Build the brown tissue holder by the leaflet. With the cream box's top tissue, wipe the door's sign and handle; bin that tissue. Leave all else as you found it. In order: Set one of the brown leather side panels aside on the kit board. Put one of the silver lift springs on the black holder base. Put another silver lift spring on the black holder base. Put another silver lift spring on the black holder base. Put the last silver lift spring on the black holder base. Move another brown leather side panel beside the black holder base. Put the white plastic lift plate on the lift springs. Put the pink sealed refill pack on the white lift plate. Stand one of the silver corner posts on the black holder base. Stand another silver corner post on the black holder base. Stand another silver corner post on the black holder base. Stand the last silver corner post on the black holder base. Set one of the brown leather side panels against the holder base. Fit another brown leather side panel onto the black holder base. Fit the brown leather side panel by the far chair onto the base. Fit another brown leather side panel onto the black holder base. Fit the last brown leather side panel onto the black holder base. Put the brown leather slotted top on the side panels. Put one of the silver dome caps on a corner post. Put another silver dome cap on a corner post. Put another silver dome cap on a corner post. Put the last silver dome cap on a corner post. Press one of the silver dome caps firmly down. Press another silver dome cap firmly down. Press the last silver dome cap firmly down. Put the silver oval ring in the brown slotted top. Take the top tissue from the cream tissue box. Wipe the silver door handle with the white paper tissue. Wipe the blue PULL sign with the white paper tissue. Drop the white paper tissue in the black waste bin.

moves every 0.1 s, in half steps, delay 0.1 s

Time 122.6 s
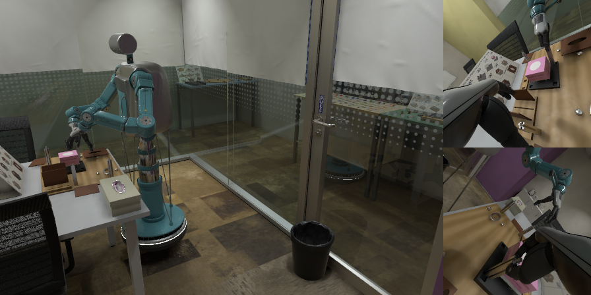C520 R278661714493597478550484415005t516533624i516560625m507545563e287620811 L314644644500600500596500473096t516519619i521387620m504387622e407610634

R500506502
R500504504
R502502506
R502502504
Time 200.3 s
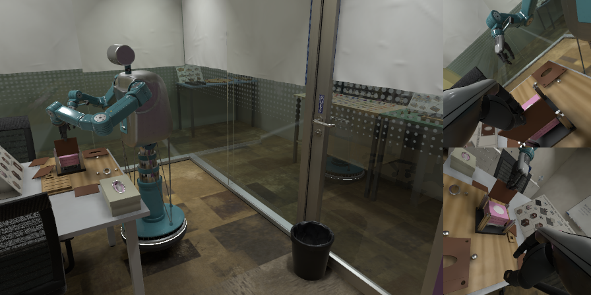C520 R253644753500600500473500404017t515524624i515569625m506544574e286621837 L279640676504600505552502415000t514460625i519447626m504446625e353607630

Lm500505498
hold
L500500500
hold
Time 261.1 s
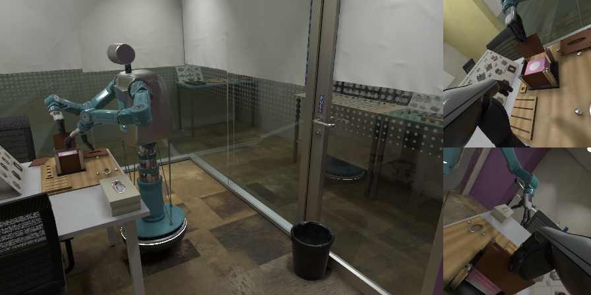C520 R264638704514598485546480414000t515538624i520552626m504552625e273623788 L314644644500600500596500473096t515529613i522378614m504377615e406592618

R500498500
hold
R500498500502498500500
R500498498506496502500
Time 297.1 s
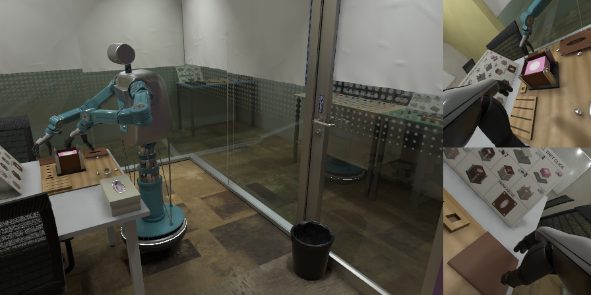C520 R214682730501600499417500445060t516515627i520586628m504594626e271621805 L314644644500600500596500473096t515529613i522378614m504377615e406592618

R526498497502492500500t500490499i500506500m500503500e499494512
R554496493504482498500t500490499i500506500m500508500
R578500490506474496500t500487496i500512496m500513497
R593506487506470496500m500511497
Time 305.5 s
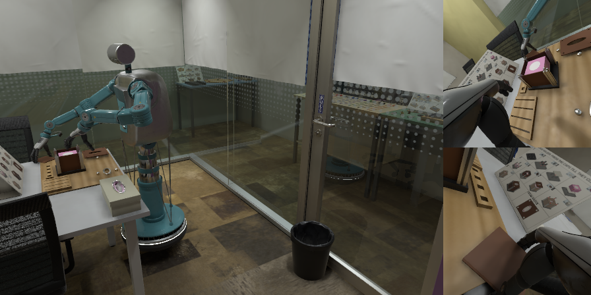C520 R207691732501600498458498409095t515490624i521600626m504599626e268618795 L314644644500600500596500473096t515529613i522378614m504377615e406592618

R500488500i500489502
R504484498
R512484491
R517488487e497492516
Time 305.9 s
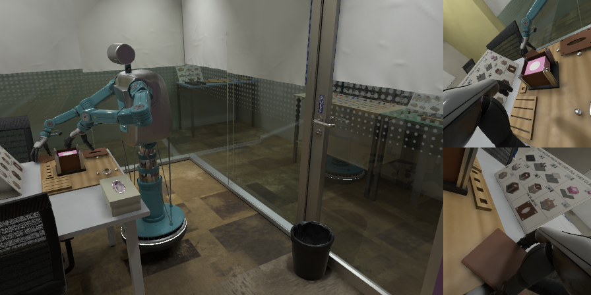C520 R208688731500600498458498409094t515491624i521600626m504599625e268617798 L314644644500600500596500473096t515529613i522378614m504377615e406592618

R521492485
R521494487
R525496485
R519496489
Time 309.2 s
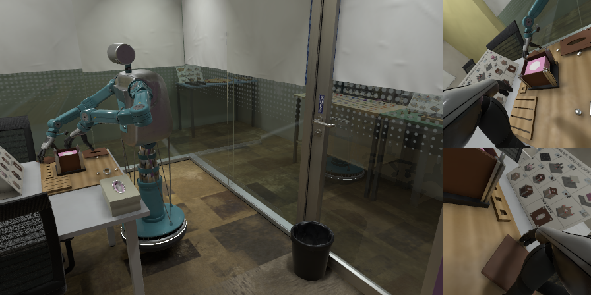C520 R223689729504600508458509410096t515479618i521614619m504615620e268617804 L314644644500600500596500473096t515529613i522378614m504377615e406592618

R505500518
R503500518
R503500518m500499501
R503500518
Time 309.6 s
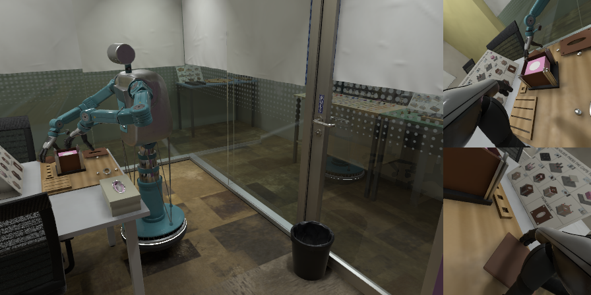C520 R224689732504600508458509410096t515479618i521614619m504616620e269616807 L314644644500600500596500473096t515529613i522378614m504377615e406592618

R503500520
R503500518
R503502518
R503502518
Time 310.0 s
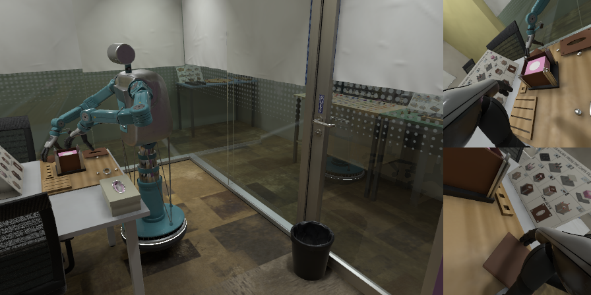C520 R224689736504600508458509410096t515479618i521614619m504616620e269616811 L314644644500600500596500473096t515529613i522378614m504377615e406592618

Rm499499500
Rm499498500
R500500502
hold
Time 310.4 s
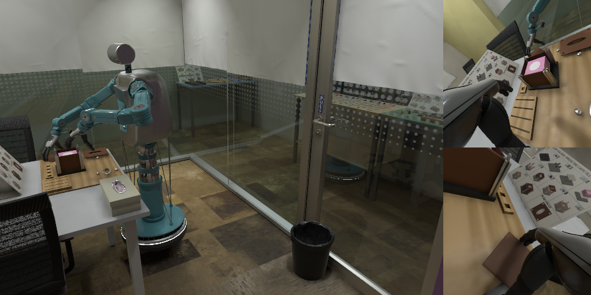C520 R225689738503600508458509410096t515479618i521615619m504616620e270616813 L314644644500600500596500473096t515529613i522378614m504377615e406592618

hold
hold
R500484498m500499501
R500468498
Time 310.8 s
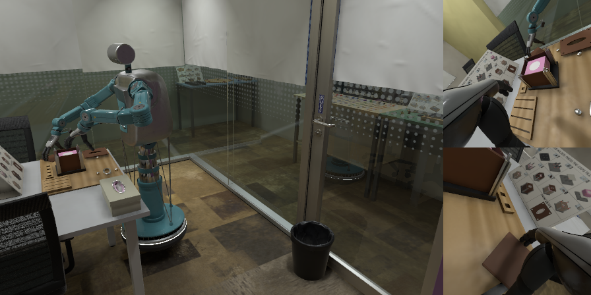C520 R225689738504600508458509410096t515479618i521615619m503615620e269615813 L314644644500600500596500473096t515529613i522378614m504377615e406592618

R498458498m501500500e489478511
R500460498m501501500
R500462500
R500464498
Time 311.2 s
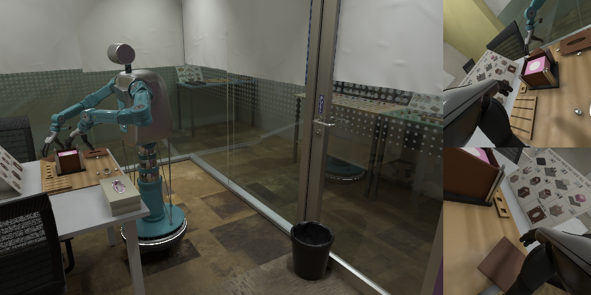C520 R225680738504600508458509410096t515479618i521615619m504615620e268611816 L314644644500600500596500473096t515529613i522378614m504377615e406592618

R498478498
R498492498
R500500500
hold
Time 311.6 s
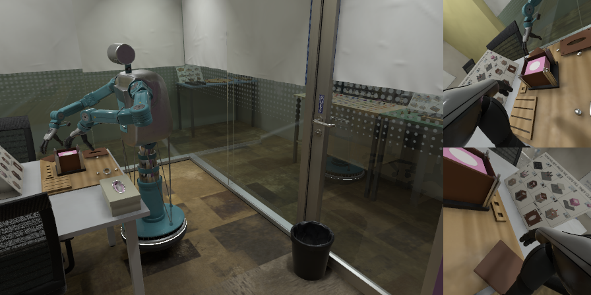C520 R224676738504600508458509410096t515479618i521615619m504615621e267610816 L314644644500600500596500473096t515529613i522378614m504377615e406592618

hold
R502498500 L500498500
Re496504504 Le500502498
R500498500e492510506 Le500508496
Re490518509 Le500516494
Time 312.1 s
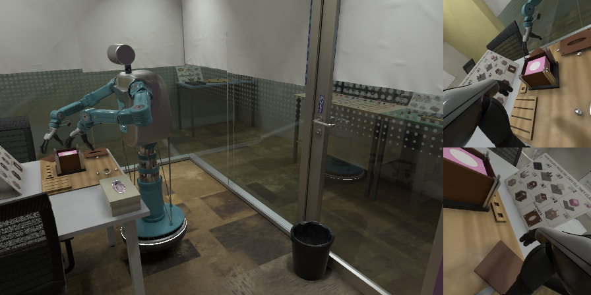C520 R225676738504600508458509410096t515479618i521615619m504615621e267610817 L314644644500600500596500473096t515529613i522378614m504377615e406592618

Re491520511 Le500520494
Re489522511 Le500522494
Re489524511 Le498524494
Re488526509 L500498500e498526494
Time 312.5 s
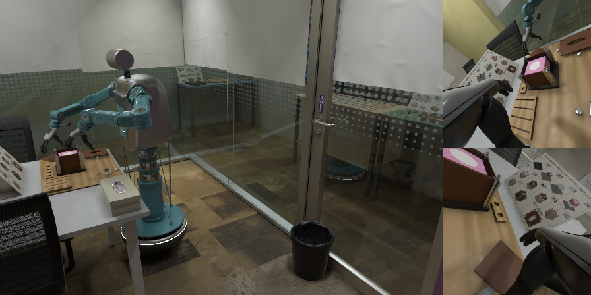C520 R224676738504600508458509410096t515479618i521615619m504615621e264616819 L314644644500600500596500473096t515529613i522378614m504377615e406598616

Re488526509 Le498526494
Re488524507 Le496526494
R500500500e490520505 L500502500e496524494
R500502500e492518504 Le496520496
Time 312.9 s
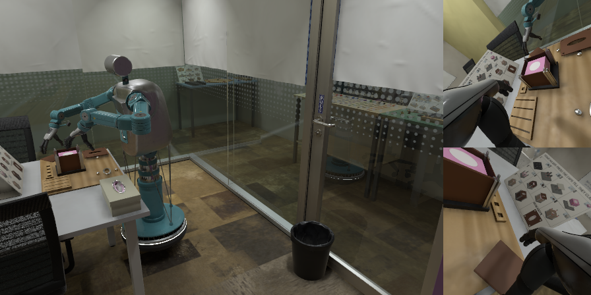C520 R224676738504600508458509410096t515479618i521615619m504615621e263620821 L314644644500600500596500473096t515529613i522378614m504377615e405602615

Re492514502 Le496514496
R500502500 L500502500
hold
L500500500
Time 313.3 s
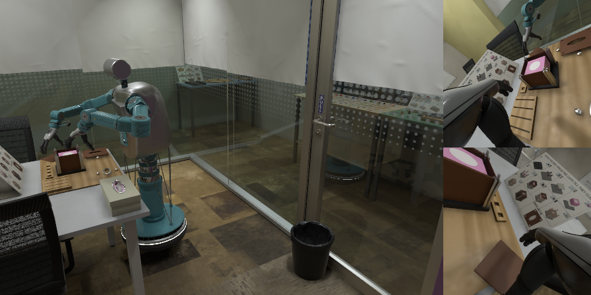C520 R224676738504600508458509410096t515479618i521615619m504615621e261623822 L314644644500600500596500473096t515529613i522378614m504377615e405605614

hold
hold
hold
R499498512492500504500t500502501i500499501m500496502
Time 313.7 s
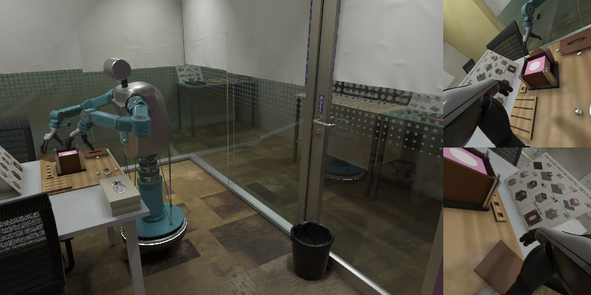C520 R224676738504600508458509410096t515479618i521615619m504615621e261623822 L314644644500600500596500473096t515529613i522378614m504377615e405605614

R499494524482500509500t500508505i500493505m500490505
R498494538473500512500t500511505i500490506m500487504
R498494544469500514500t500510505i500487506m500488503
R499494546467500514500t500512503i500486503m500489501
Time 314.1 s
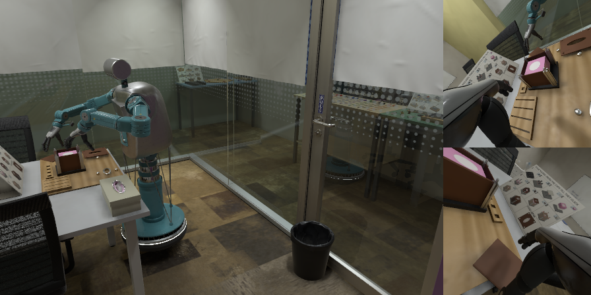C520 R224675744496599491458490410096t515488623i521605624m504603625e268621834 L314644644500600500596500473096t515529613i522378614m504377615e405605614

R498492544467498516500i500489501m500488500
R498492544465498516500t500510501i500489500m500488500
R498492542465500514500t500509500i500490499m500488500
R498498536471500512500i500489500m500488500
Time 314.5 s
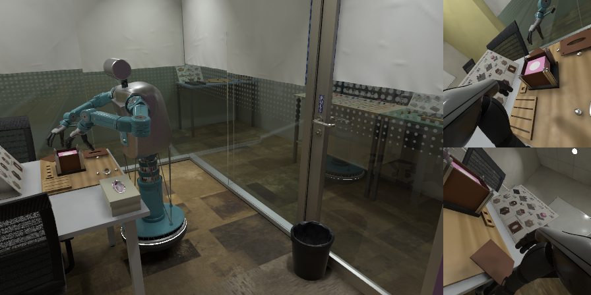C520 R223673752486594469461466414076t515499626i521592626m504590625e274616844 L314644644500600500596500473096t515529613i522378614m504377615e405605614

R495502526477502511500t500505499i500489500m500488500
R497504522479500511500t500508499i500488500m500488500
R499506520477500511500t500510500i500488500m500489500
R499508522473500514500t500510500i500493500m500495500
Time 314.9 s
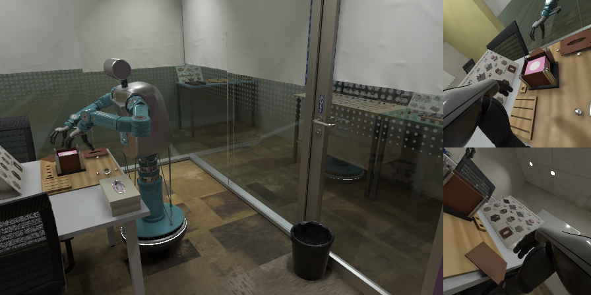C520 R222673757479586453464448422053t515508625i521577626m505575625e282619849 L314644644500600500596500473096t515529613i522378614m504377615e405605614

R499512522469502516500t500511500i500495500m500496500
R499520522467502518500t500510500i500497500e586626461
R503526516467502518500t500501500e581626437
R504532508467500516500t501506499i500493499m500496499
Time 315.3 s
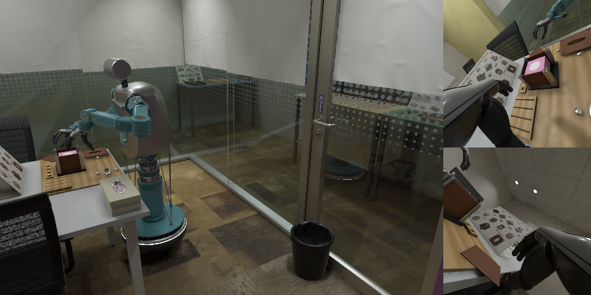C520 R222676761468567433471426439035t515520625i521570626m505570625e302648843 L314644644500600500596500473096t515529613i522378614m504377615e405605614

R504536502467500516500t500504500i500499500m499500500
R504538498465500516500t500507499i500497499m500498499e529572408
R506540494467500516500t500512497i500495498m500497499e517562401
R508542492469500514500t500501500i500502500m500501500e501546406
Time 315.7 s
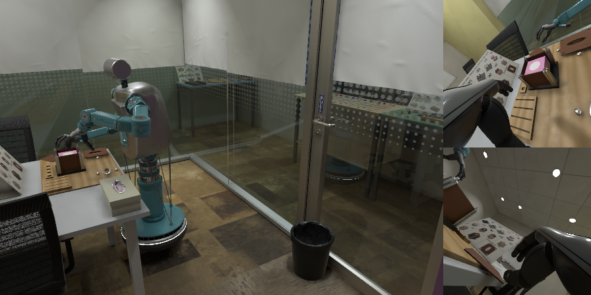C520 R223683760462544419481410460024t515527624i521565624m504567624e309664824 L314644644500600500596500473096t515529613i522378614m504377615e405605614

R507536490473500512500t500497501e486526423
R506528492477500511500e479514441
R502518496484500507500e482506461
R500508498494500502500
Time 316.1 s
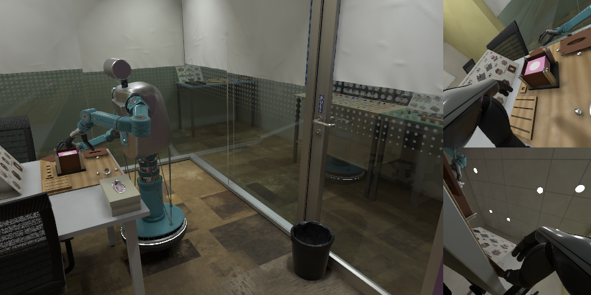C520 R224688759459527413488404475029t515525624i521569625m504569625e306668812 L314644644500600500596500473096t515529613i522378614m504377615e405605614

hold
hold
R498502498
R493506486
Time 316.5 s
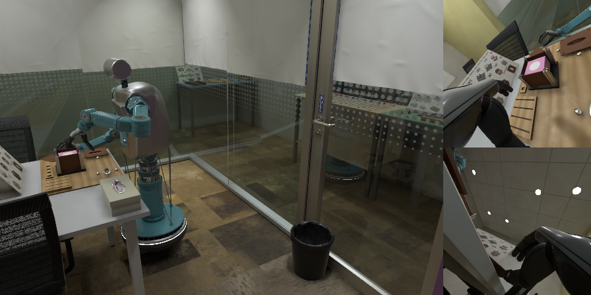C520 R224689758459526413489403476030t515524624i521569625m504569625e305668810 L314644644500600500596500473096t515529613i522378614m504377615e405605614

R489508475
R486508471
R486508473
R489508477
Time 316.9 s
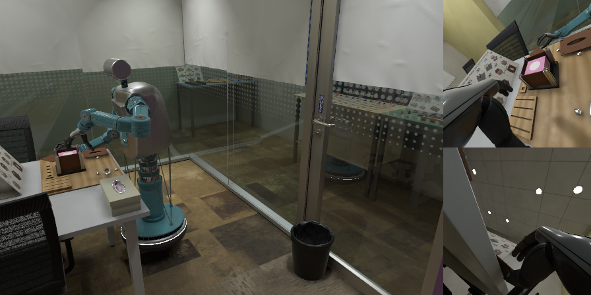C520 R221690753459526413489403476030t515524624i521569625m504569625e301668806 L314644644500600500596500473096t515529613i522378614m504377615e405605614

R491506480
R493502488
R498502496
hold
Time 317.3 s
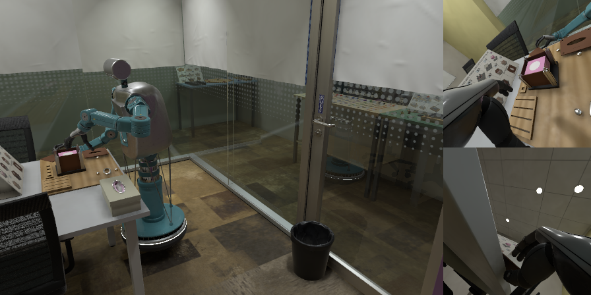C520 R220691750459526413489404476030t515524624i521569625m504569625e299667804 L314644644500600500596500473096t515529613i522378614m504377615e405605614

hold
Rt500504500i500498500m500498500
Rt500506500i500496500m500496500
Rm500496500
Rt500505500i500496500m500496500
Rt500504500i500496500m500496500
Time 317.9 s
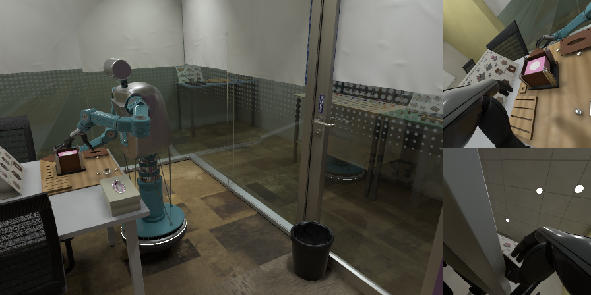C520 R220691750459526413489404476021t515530624i521565625m504565625e299667804 L314644644500600500596500473096t515529613i522378614m504377615e405605614

Rt500504500i500496500m500496500
Rt500504500i500496500m500496500
Rt500504500i500496500m500496500
Rt500505500i500496500m500496500
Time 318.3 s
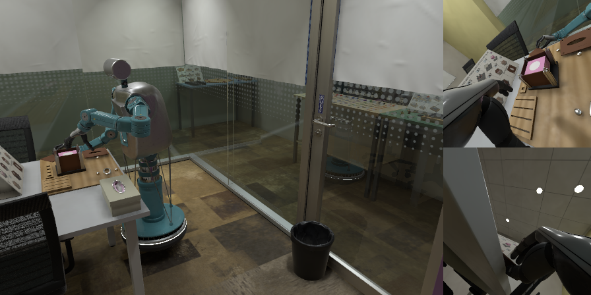C520 R220691750459526413489404476011t516534625i521561625m504561625e299667804 L314644644500600500596500473096t515529613i522378614m504377615e405605614

Rt500505500i500496500m500496500
Rt500505500i500496500m500495500
Rt500505500i500495500m500495500
Rt500500499i500495500m500501500
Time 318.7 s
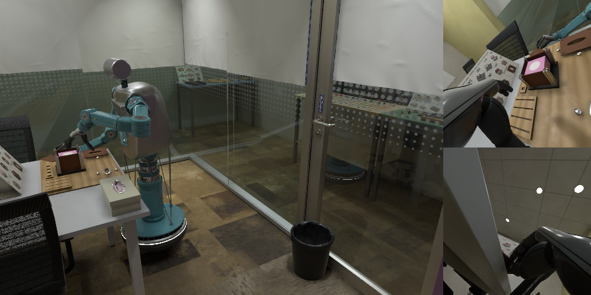C520 R220691750459526413489404476003t516538625i521557625m504557625e299667804 L314644644500600500596500473096t515529613i522378614m504377615e405605614

Rt500507498i500498499m500499499
Rt501515495i500494497m500497498
Rt502522491i499490495m500494497
Ri499488495m500493497
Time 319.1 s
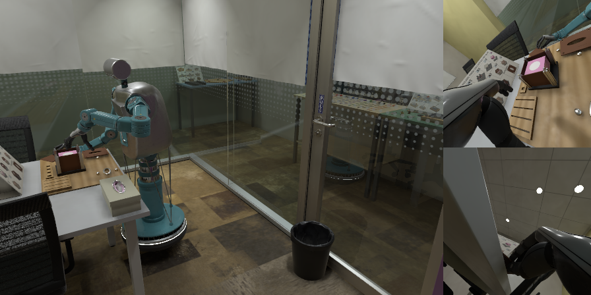C520 R220691750459526413489404476001t515540625i521555626m504556625e299667804 L314644644500600500596500473096t515529613i522378614m504377615e405605614

R500498500t502520492i499487495
R498488498
R498476498m501493497
R498470496
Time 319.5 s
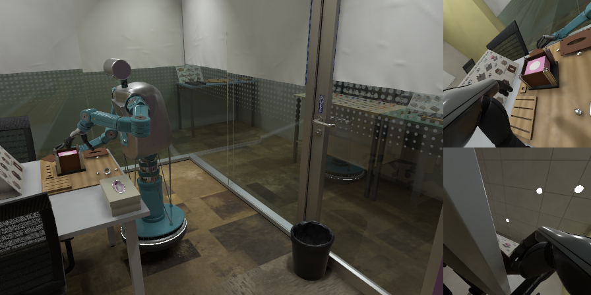C520 R220690750459526413489403476000t515541624i521555625m503555625e300668804 L314644644500600500596500473096t515529613i522378614m504377615e405605614

R500468496502502498500
R498468496508502496500
R498468494516500493500
R496464492523498489500e513490551
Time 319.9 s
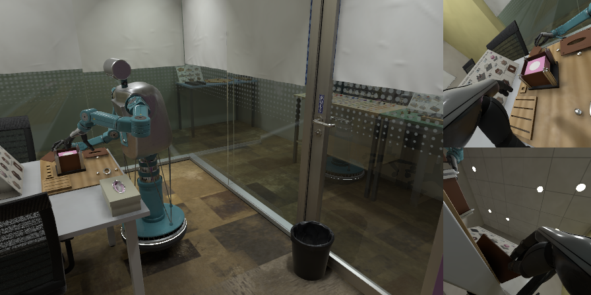C520 R219684749458529414487404474000t516542624i521555626m504556625e304669807 L314644644500600500596500473096t515529613i522378614m504377615e405605614

R495460488529500486500e504482564
R497460486531500486500e494472572
R501460484531500484500
R503462482533500484500
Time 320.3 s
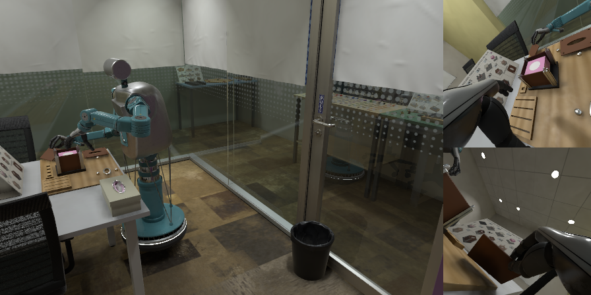C520 R219677747462550422479413455000t516542624i521555626m504556625e305665819 L314644644500600500596500473096t515529613i522378614m504377615e405605614

R505462478533500484500
R507466476533500484500
R507468478531500484500
R505474486525500487500
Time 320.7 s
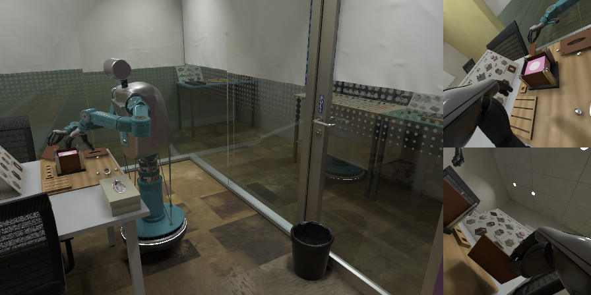C520 R220669742471574439468433433000t516542624i521555626m504556625e287641840 L314644644500600500596500473096t515529613i522378614m504377615e405605614

R502480492519500489500
R500488496
hold
hold
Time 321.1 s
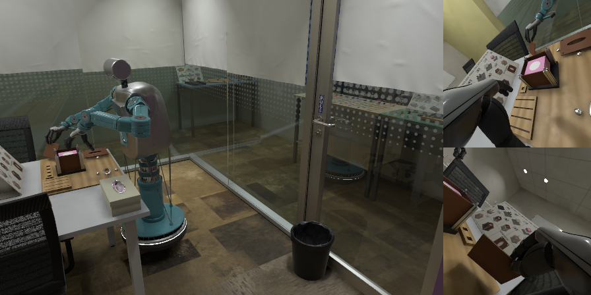C520 R221666741475582448465443426000t516542624i521555626m504556625e279628843 L314644644500600500596500473096t515529613i522378614m504377615e405605614

hold
R500498500
R500494500t502518493i499486494m500492496 L500502500
R500486500e506496500 Le500494502
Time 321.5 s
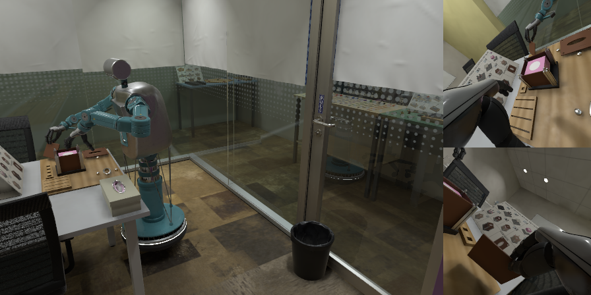C520 R221666741476582448465443426000t516542624i521555626m504556625e279628843 L314644644500600500596500473096t515529613i522378614m504377615e405605614

R500478500e510494497 L500502500e502488504
R502472500e512488495 Le502482504
R502468500e512484495 Le502478506
R500464500e512480495 Le502476506
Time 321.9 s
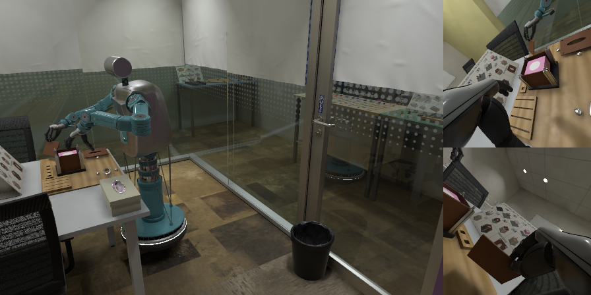C520 R221661741475582448465443426000t516541624i522555625m503556625e281625842 L314644644500600500596500473096t515529613i522378614m504377615e405602615

R500462500e512478493 Le502474506
R500460500e512476493 Le502474506
R500460500e512476493 Le502474506
R500464500e512478493 L500500500e502476506
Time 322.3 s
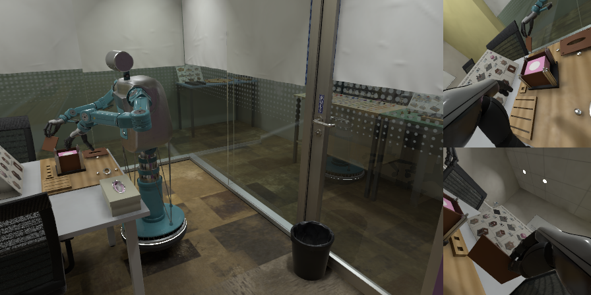C520 R221653741475582448465442426000t516541624i522555625m503556625e283621841 L314645644500600500596500472096t515529613i522378614m504377615e406597616

R498468500e510482493 Le500478506
R500474500e510486493 Le500482504
R500480500e508490494 L500500500e500486504
R500486500e508496494 L500498500e500490502
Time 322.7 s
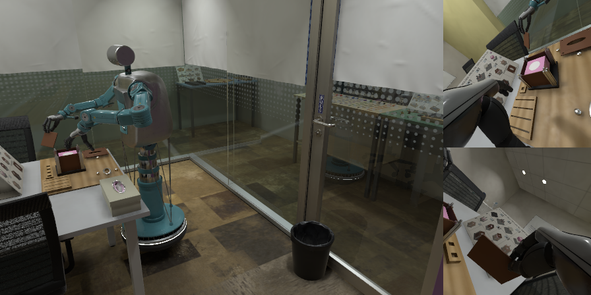C520 R221646741476582448465443426000t516541624i522555625m503556625e285617840 L314645644500600500596500472096t515529613i522378614m504377615e406593617

Re506504496
hold
hold
hold
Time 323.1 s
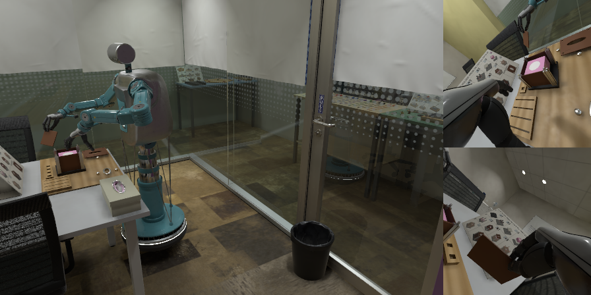C520 R221645741476582448465443426000t516541624i522555625m503556625e286618839 L314645644500600500596500473096t515529613i522378614m504377615e406592618

hold
R512484491504504498500
R527468480506508494500e498494504
R548470469510512491500e513528487
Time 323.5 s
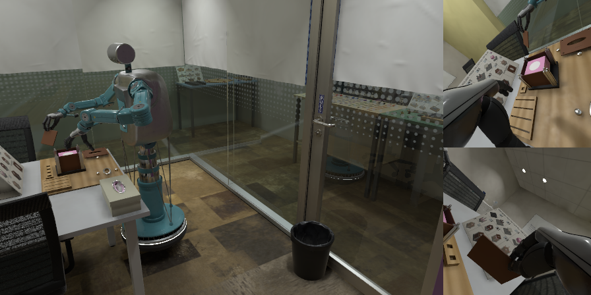C520 R224642739476584451462445426000t516541624i522555625m503556625e285616839 L314644644500600500596500473096t515529613i522378614m504377615e406592618

R566482460511516489500e522556467
R573486452513522487500e521566447
R577484448515524485500e514564429
R581482447515524485500
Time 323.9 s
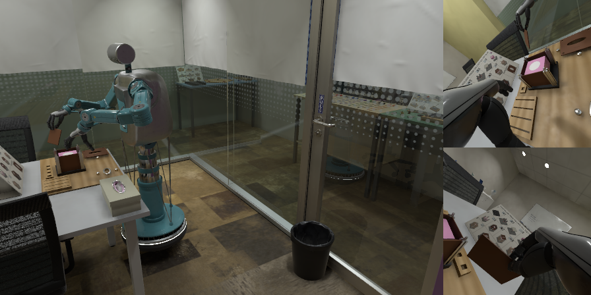C520 R237639731477589461449455427000t516541624i522555625m503556625e289626833 L314644644500600500596500473096t515529613i522378614m504377615e406592618

R583482445515524485500
R583484445515524483500t503518493m501491496
R583486445517524483500
R585486445517524485500
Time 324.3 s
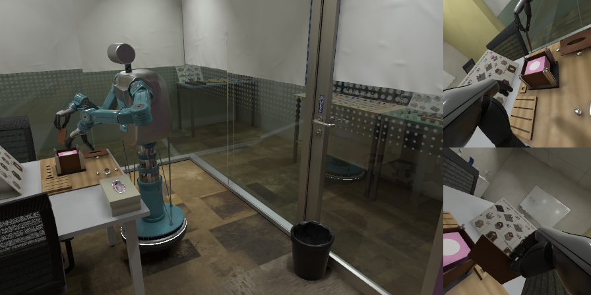C520 R255636720482595474432469434000t516541624i522555625m503555625e289636813 L314644644500600500596500473096t515529613i522378614m504377615e406592618

R585486445517522485500
R572486456515518487500
R552490467511514489500e500488420
R541492474508512492500e487480445
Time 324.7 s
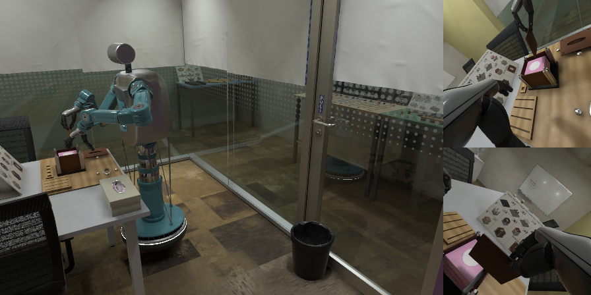C520 R271633710489598487420483442000t516541624i522555625m504555625e290639787 L314644644500600500596500473096t515529613i522378614m504377615e406592618

R541492472506508492500e438444465
R543496472508508492500t502518493i498486493m501493496e387390480
R535504478510512491500e391372478
R521508489508510494500e437410479
